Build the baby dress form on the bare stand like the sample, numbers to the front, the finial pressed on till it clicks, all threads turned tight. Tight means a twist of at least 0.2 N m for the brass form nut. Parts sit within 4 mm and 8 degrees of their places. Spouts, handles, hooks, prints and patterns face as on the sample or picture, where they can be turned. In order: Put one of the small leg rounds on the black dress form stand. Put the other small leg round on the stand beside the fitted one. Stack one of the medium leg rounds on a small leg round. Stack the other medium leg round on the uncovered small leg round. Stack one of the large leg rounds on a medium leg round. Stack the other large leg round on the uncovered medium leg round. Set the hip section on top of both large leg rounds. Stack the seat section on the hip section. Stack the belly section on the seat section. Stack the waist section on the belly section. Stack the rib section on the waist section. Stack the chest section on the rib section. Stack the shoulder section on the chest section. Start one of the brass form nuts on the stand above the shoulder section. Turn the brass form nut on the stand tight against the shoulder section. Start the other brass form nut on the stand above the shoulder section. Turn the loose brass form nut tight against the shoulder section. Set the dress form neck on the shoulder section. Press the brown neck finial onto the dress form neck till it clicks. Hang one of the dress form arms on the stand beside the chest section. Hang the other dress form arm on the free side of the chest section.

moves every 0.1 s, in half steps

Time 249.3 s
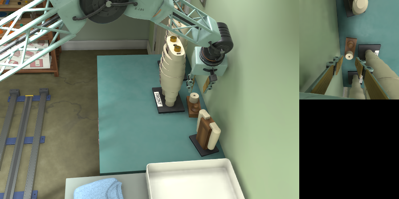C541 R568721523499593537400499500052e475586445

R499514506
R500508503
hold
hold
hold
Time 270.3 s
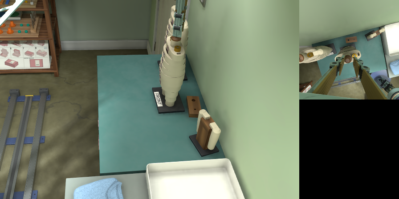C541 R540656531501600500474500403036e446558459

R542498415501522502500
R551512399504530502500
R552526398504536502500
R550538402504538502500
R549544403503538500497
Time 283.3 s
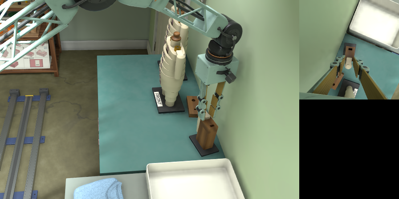C541 R570712475502600494407500463034e471574437

R500506500
hold
hold
R500500500500500500478
hold
hold
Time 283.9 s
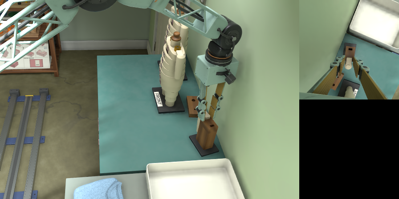C541 R570713475502600495407500463031e472574437

hold
hold
hold
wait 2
R500494497506500501500
R500488497510500503500
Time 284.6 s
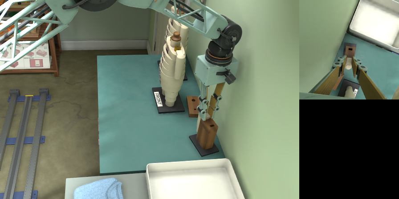C541 R570712475502600495407500463023e472574437

R500470497
R500460500
R493458510
R484464522
R460458536
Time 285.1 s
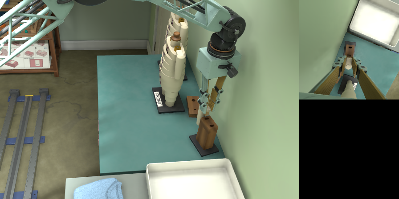C541 R568703477501600499407501463023e469569435

R437448543
R420446546
R413450540500500503500
R409454538
R409454538
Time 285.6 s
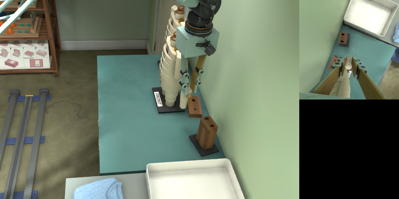C541 R548691488502600499407502463023e453552439

R409454541
R410456543
R412454546
R416456551501504504500
R422454559501506504500
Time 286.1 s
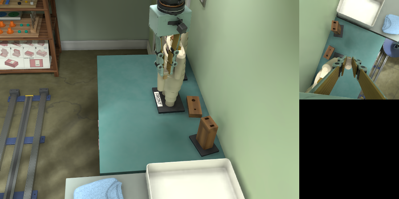C541 R525679499502600499407502464023e437539442

R430454568501508504500
R446452579501510504500
R462454587501512504500
R485456595500512503500
R508462600501510502500
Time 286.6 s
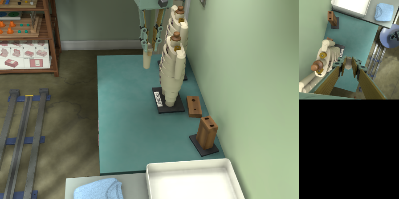C541 R512666520501600498404500473023e428537451

R531472598503510500500
R548478594504512502500
R563484588504512499500
R573490581504510499500
R570498566
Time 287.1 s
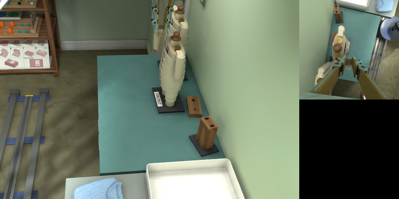C541 R525660543499600498402499482023e439557467

R565504549503504498500
R549510526
R533510511
R520510500
R510506497
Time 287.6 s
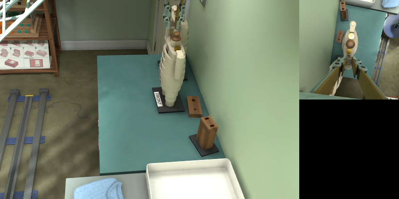C541 R535661550499600499401499484023e448573472

R505506496
hold
hold
hold
hold
R500510500
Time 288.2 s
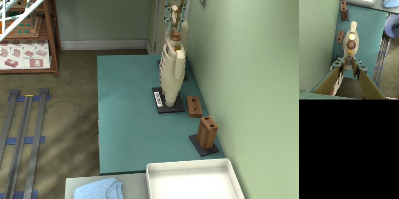C541 R536662550500600500401500484023e448572472

R502518499
R502520499
R500514500
R500508500502500499500
R500508500
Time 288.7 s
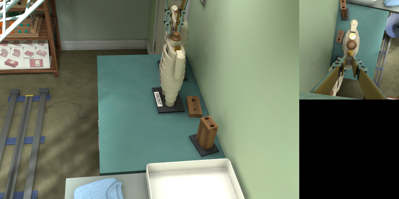C541 R536666550500600500401500484023e448572472

R500512500
R500520500
hold
R500510500
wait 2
R500512500
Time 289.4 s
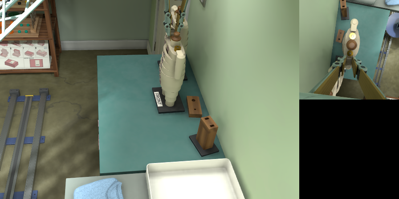C541 R536668550500600500401500484023e448572472

R500516500
R500522500
R500524500
R500524500
R500524500
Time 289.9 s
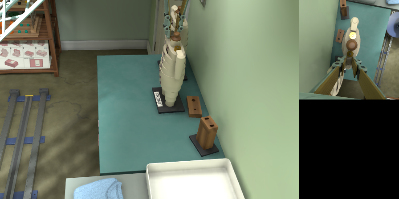C541 R536670550500600500401500484023e448572472

R500522500
R500526500
hold
hold
R500514500
R500502500498500501511
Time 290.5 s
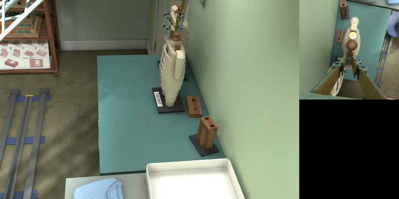C541 R536670550501600501401501484023e448572472

R500500500
hold
hold
hold
hold
R500486500
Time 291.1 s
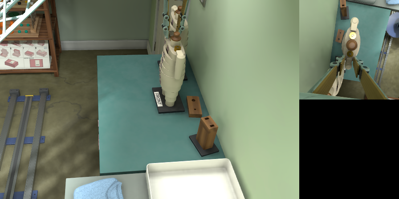C541 R536670550500600500401500484034e448573472

R498472497
R485456486
R471450474500500500532
R456438463
R447432454500500500540
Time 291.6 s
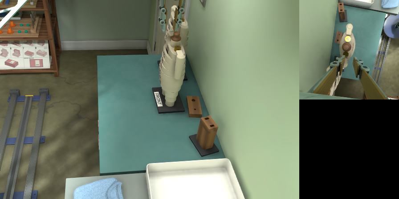C541 R531660545501600500401501484035e442561467

R443432448498500501540
R441434446498500501540
R444440449497500502529
R447446454
R460462465
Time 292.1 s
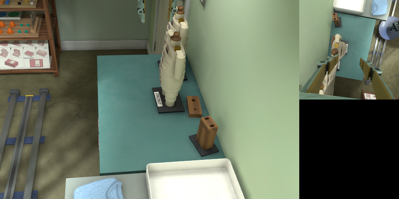C541 R516643532502600501401502484090e427539454

R470478472498500504500
R484490485
R495498494
hold
R500504500
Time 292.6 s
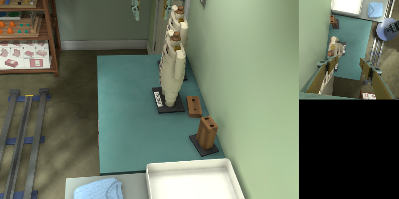C541 R512640528500600500401500484090e424535451

hold
hold
hold
hold
hold
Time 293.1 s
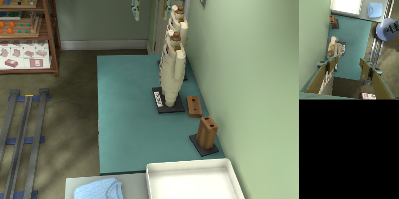C541 R512640528500600500401500484090e424535451

hold
hold
hold
hold
hold
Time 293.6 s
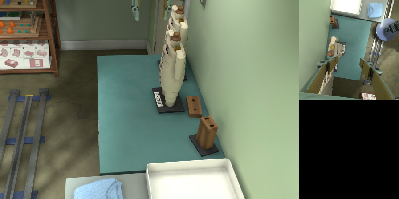C541 R512640528500600500401500484090e424535451

done
